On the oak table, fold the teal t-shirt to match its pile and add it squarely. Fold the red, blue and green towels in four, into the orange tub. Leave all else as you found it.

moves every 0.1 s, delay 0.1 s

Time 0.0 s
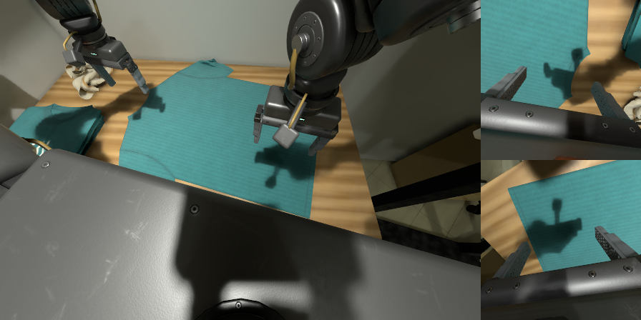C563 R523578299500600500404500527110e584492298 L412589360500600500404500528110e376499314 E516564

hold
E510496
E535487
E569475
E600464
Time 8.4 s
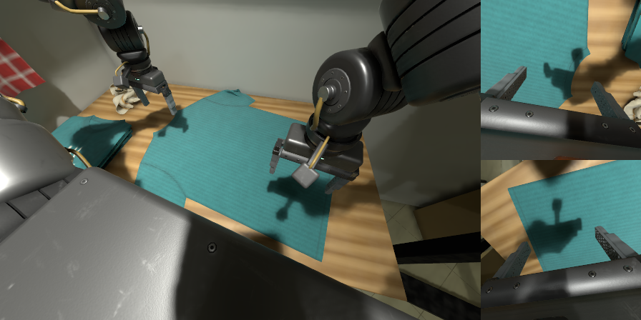C554 R529580294500600500407500537110e589494286 L426591366500600500407500538110e385501323 E522555

E387436
E387435
E404445
E438464
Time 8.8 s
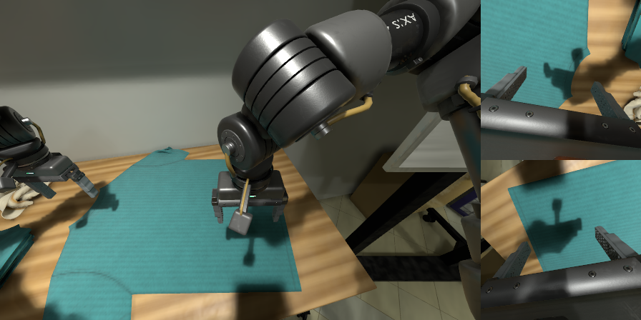C539 R499584298500600500400500492110e557499318 L374596316500600500400500492110e357505260 E495540

hold
hold
hold
hold
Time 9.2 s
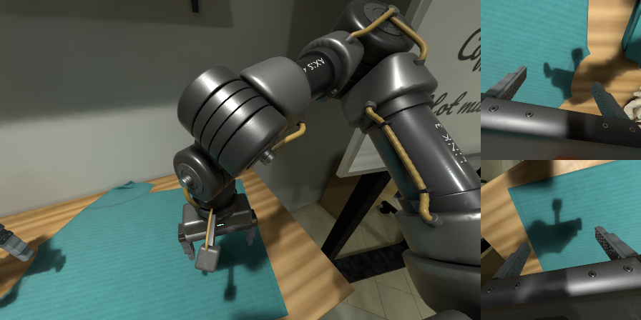C533 R489586297500600500403500476110e542501326 L363598294500600500403500476110e355507236 E486534

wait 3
E514505
E541513
E575523
E601531
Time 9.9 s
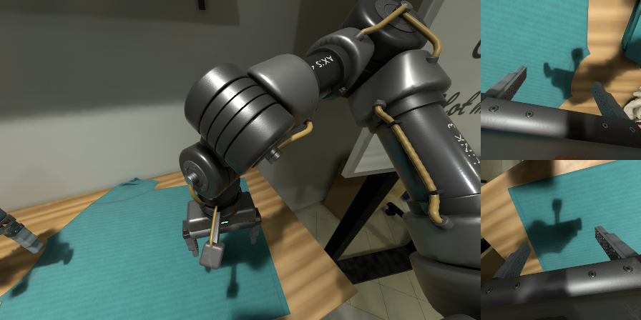C535 R493586297500600500402500482110e548500323 L366597302500600500402500482110e355507245 E489535

E611534
E602531
E574523
hold
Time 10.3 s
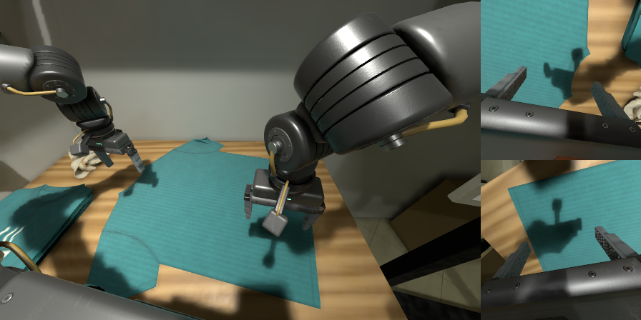C542 R522583295500600500403500526110e583498294 L410595354500600500403500526110e375504306 E515543

hold
hold
hold
hold
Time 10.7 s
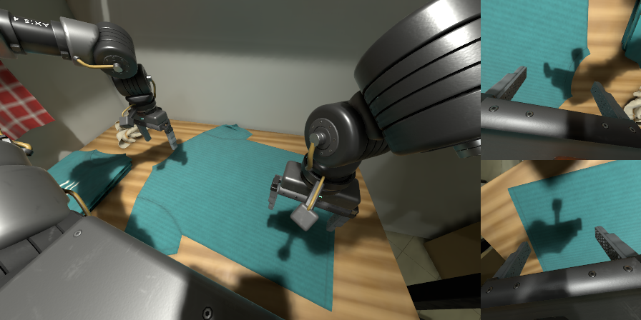C545 R530583291500600500408500539110e590497282 L428594365500600500408500539110e387503324 E523546

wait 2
B498500497
B494500487
B487500472
R501499498 L501499499 B480501458
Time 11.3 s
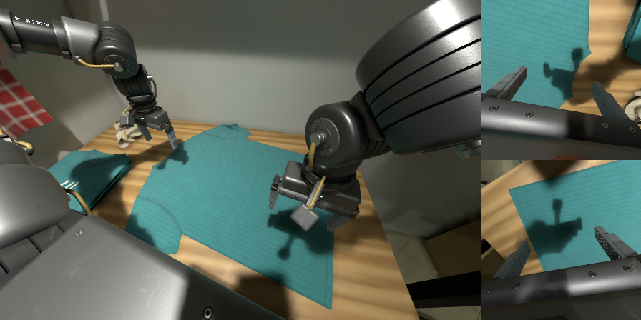C545 R531583291500600500408500539110e591497282 L428594365500600500408500540110e387503323 E523546

L502498498 B474501446
B470502438
R500500499 L501499499 B467502432
B465502430
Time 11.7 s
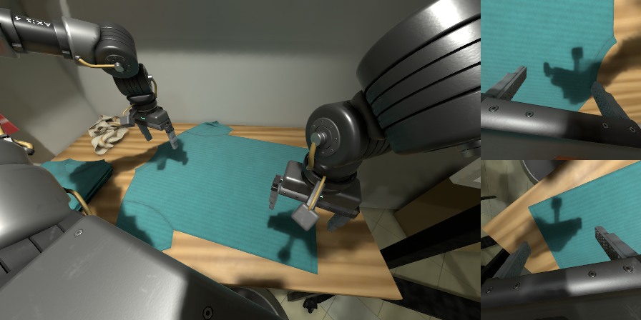C545 R531582291500600500408500539110e590497282 L429594366500600500408500539110e387503324 E523546

L500500500 B465502429
R500500499 B466502430
B469502437
B474501447
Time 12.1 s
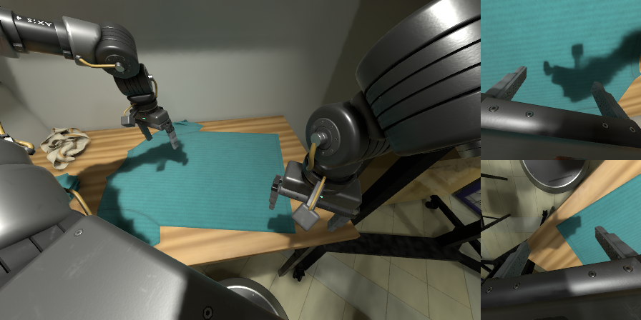C545 R531583291500600500408500539110e591497282 L429594366500600500408500540110e388503324 E523546

B479501457
L498501501 B485501470
R499500501 B492500484
R499500501 L498500500 B496500500
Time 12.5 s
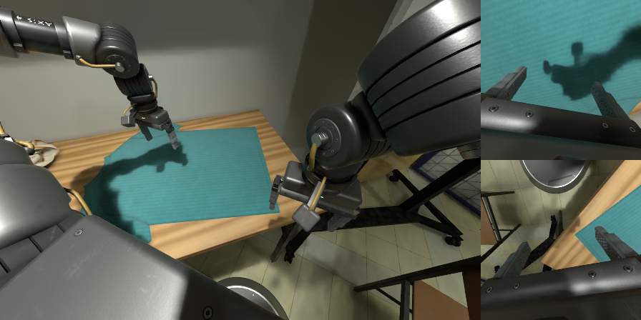C545 R531583291500600500408500539110e591497282 L429594366500600500408500540110e388503324 E523546

R499500502 B493500514
L499501500 B487500528
L498499497 B480500542
B474499554
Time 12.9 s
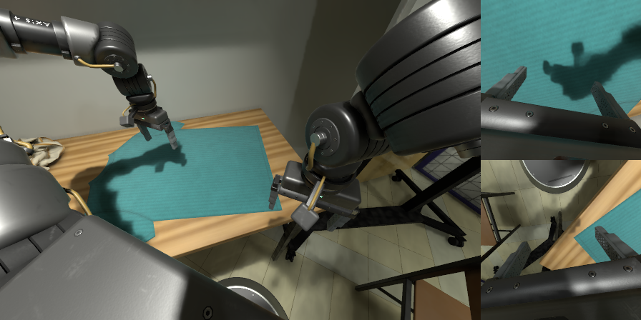C545 R530583291500600500408500539110e590497281 L428594365500600500408500539110e387503323 E523546

R498499498 L498499497 B469498564
L498500499 B466498570
R499500500 B464498571
B465498571
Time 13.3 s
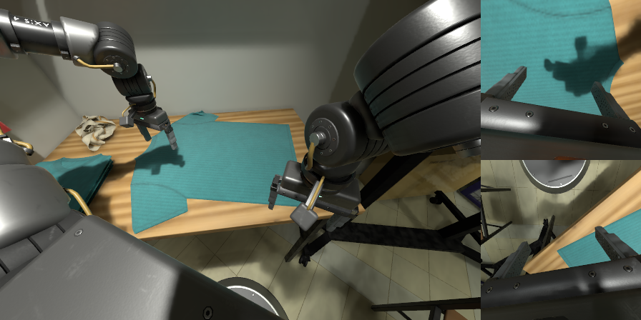C545 R530583291500600500408500539110e590497282 L428594365500600500408500540110e387503323 E523546

B467498568
B469498563
B474499552
B480499540
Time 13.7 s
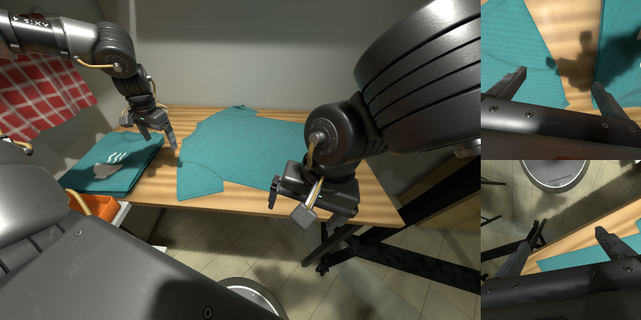C545 R530583291500600500408500539110e590497282 L428594365500600500408500540110e387504324 E523546

B486500526
R503501501 L503500502 B493500513
L504500502
L503500502
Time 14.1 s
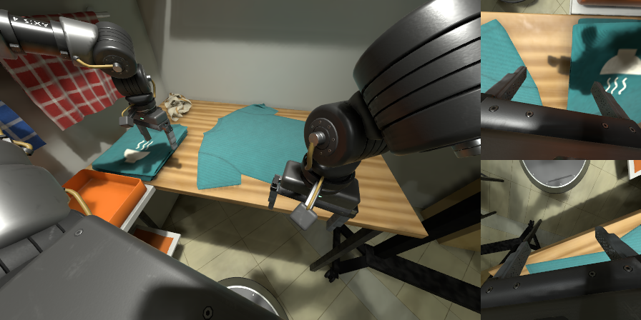C545 R530582291500600500408500539110e591497283 L428594366500600500408500540110e387504324 E523546

R501500501
hold
hold
hold
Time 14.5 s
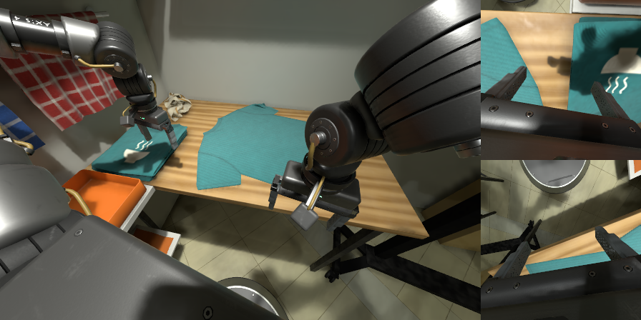C545 R530583291500600500408500539110e590497282 L428594365500600500408500540110e387503324 E523546

hold
hold
hold
Re500499502 Le500498502
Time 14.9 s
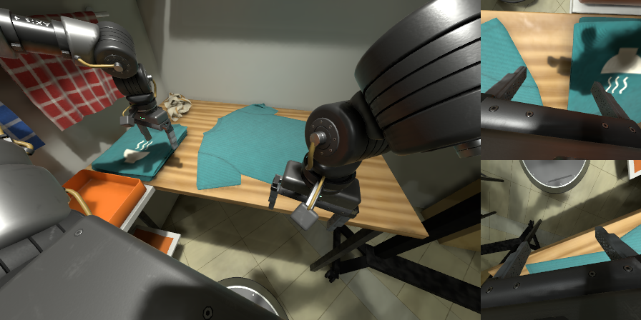C545 R530582291500600500408500539110e590497282 L428594365500600500408500540110e387503324 E523546

Re499498504 Le500497503
R500501500e499497506 L500501500e499495504
Re499496506 Le499495504
Re498495507 Le499493505
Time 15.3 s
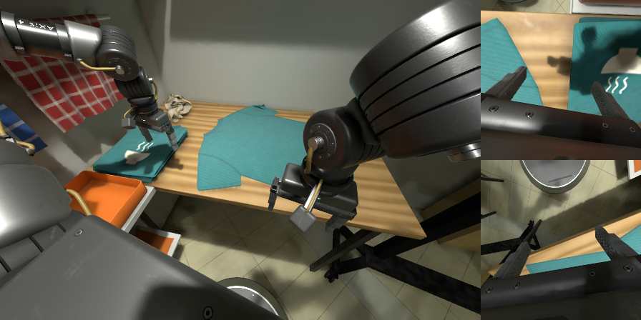C545 R530585291500600500408500540110e590498283 L428596366500600500408500540110e387504325 E523546

Re498495508 Le500492506
Re498495509 Le500492506
Re498495510 Le500491507
Re497494511 Le500490508
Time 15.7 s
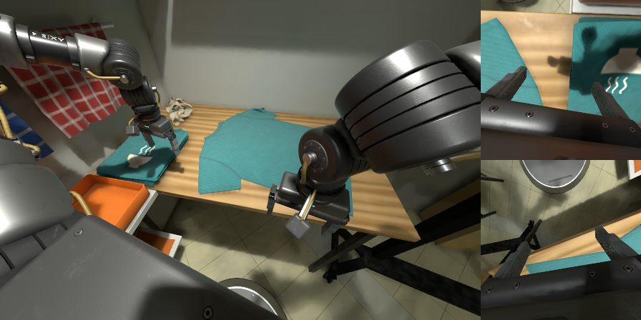C545 R530591291500600500408500539110e589502287 L428602366500600500408500540110e387507327 E523546

Re497494511 Le500489508
Re497494511 Le501490508
Re497495510 Le501489508
Re497495510 Le502489508
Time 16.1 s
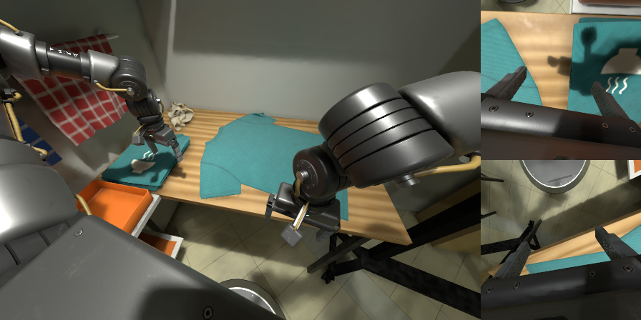C545 R530600291500600500408500540110e588509291 L428611365500600500408500540110e387512330 E523546

Re497495510 Le502490508
Re496495509 Le502490508
Re496496509 Le502490508
Re497496509 Le503490508
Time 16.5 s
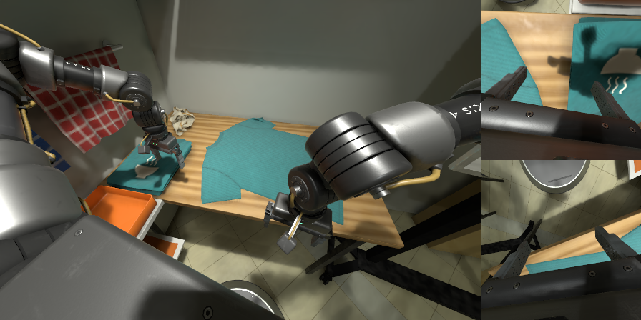C545 R530609291500600500408500539110e587516295 L428620366500600500408500540110e388517333 E523546

Re497496508 Le503489508
Re497496508 Le503490508
Re497496507 Le503490508
Re497497507 Le503490508
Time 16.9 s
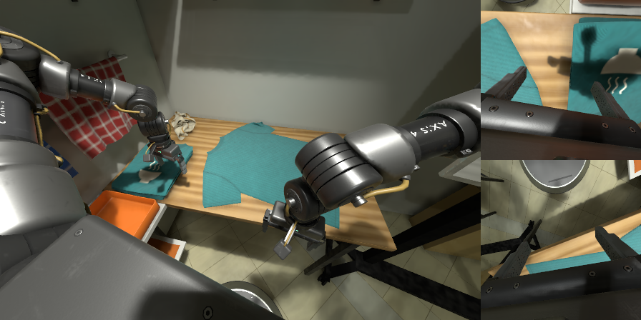C545 R530618291500600500408500540110e585524298 L428629365500600500408500540110e389521337 E523546

Re498498506 Le503491507
Re498498504 L500499500e503493505
Re499498503 Le502494504
Re499498502 Le502495503
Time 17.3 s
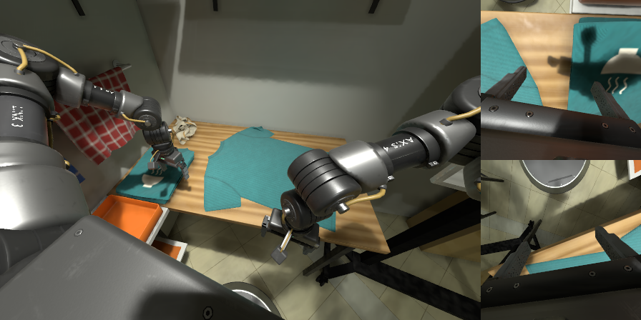C545 R530626291500600500408500539110e584531301 L428638366500600500408500539110e391526339 E523546

Re499498502 Le501496503
R500499499
hold
hold
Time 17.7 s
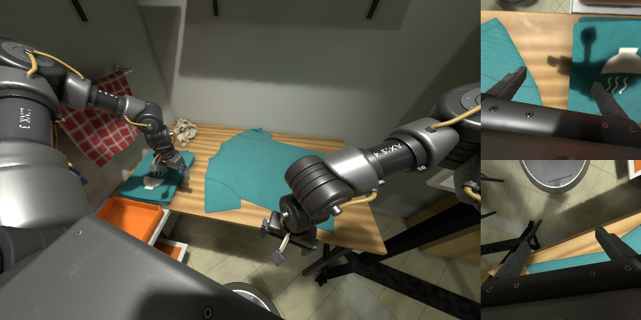C545 R530630291500600500408500540110e584534302 L428641366500600500408500540110e392528341 E523546

R501499500
hold
hold
hold
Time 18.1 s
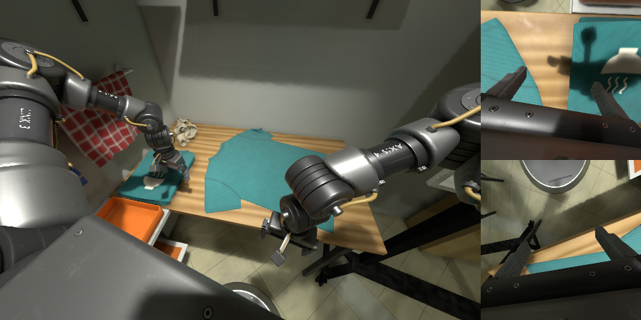C545 R530630291500600500408500539110e584534301 L428641366500600500408500540110e392528340 E523546

hold
R497500500500501501500
R491501499500503504500
R483502498500506507500
R475502497499510511500
R467501496498513514500e509525502
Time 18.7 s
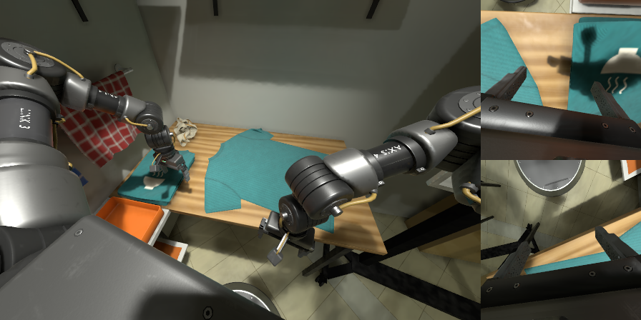C545 R527630291495600500410495543110e585536302 L428641366500600500408500540110e392528340 E523546

R459499496497517518500e511532501
R453496497496521521500e512538500
R449492499494526524500e513541498
R448486502491529527500e514545494
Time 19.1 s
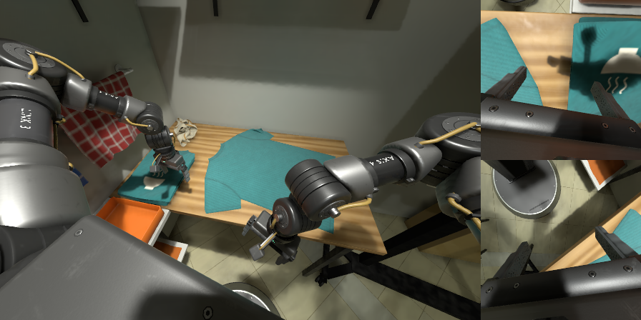C545 R511630290472596500425478563110e588548302 L428641366500600500408500540110e392529341 E523546

R448481507488533529500e517549492
R451475512484537530500e516555489
R457470519480541532500e515559484
R466467526477543533500e513564478
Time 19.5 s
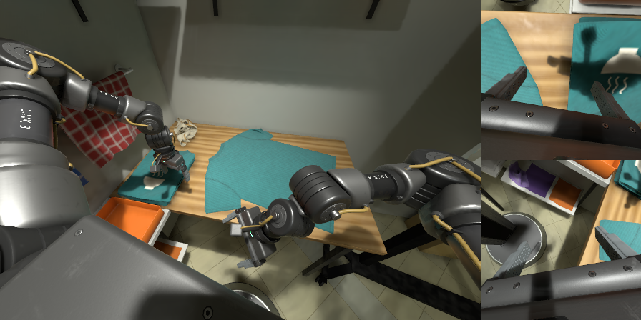C545 R490623292439579507472471591110e593566299 L428641366500600500408500540110e392528341 E523546

R478466535473546535500e514566472
R491467542470548536500e512566467
R506471549467550538500e509564462
R521476555464551540500e505563457
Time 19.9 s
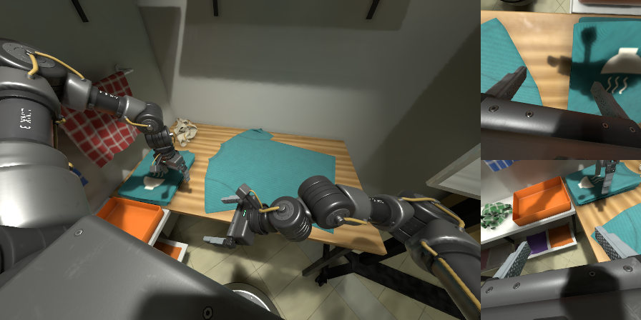C545 R481610305419551529538509592110e598591290 L428641366500600500408500540110e392529341 E523546

R539482561462554543500e502561453
R557489562462556545500e497557451
R577500561461559548500e493554448
R593512553462561550500e488550447
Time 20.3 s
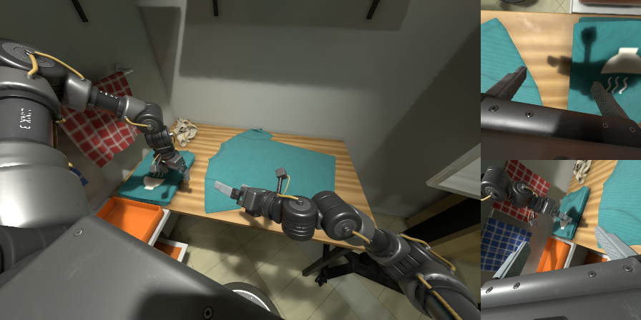C545 R495602329432530566560575528110e599614273 L428641366500600500408500540110e392529340 E523546

R608526542463564552500e484545446
R615537525466565553500e480539447
R615545508470564551500e478533453
R607547493474561546500e477526462
